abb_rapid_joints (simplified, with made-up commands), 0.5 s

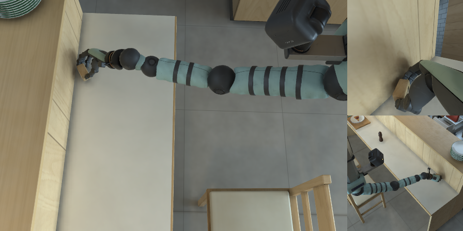R joints 12 57 36 5 -39 58, 836 -171 45, 60 34 -72, 50 -87 0, 45, tips 15 16 125, 23 75 126, 5 76 126, -13 68 122, -33 69 110. Torso joints 140. Base. Camera 521 460 1305, -3 -34 -94, -100 -2 3
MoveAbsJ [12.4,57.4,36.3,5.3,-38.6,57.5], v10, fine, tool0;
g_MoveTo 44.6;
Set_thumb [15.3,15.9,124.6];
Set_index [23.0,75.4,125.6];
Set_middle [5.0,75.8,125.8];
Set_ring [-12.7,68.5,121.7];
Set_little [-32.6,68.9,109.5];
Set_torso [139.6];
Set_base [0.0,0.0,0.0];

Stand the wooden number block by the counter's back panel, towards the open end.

MoveAbsJ [12.4,57.9,34.5,5.3,-37.2,57.8], v20, fine, tool0;
g_MoveTo 29.6;
Set_thumb [17.4,38.8,120.3];
Set_index [22.0,62.2,123.4];
Set_middle [5.0,66.5,123.6];
Set_ring [-13.0,68.5,121.8];
Set_little [-32.2,68.4,109.5];
